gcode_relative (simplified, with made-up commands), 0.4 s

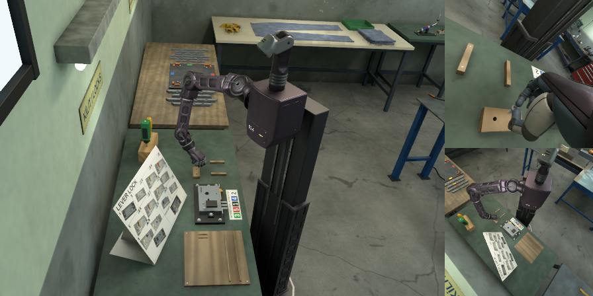R 152 -358 42, 0 -1 -100, -50 87 -1, 1, tips 14 28 91, 16 46 92, 6 37 56, -9 35 50, -18 34 45. Base. Camera 1017 941 1270, -50 -64 -58, -82 57 7

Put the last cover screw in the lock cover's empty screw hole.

G91 G1 X12.7 Y92.7 Z20.3
M100 (thumb) -0.3 -1.2 0.8
M100 (index) -0.5 0.1 1.1
M100 (ring) 0.2 -0.2 1.3
M100 (little) -0.4 0.0 1.0
